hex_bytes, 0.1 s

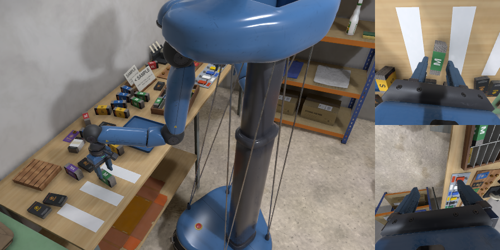R 193 823 1492, -10 95 30, -96 -18 23, 94. L -403 969 868, 0 100 0, -61 0 -79, 46. Base. Camera 1040, -2 63 77, 100 3 0

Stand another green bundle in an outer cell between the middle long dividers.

8008008008008008000007FF80081F800800800820800800800
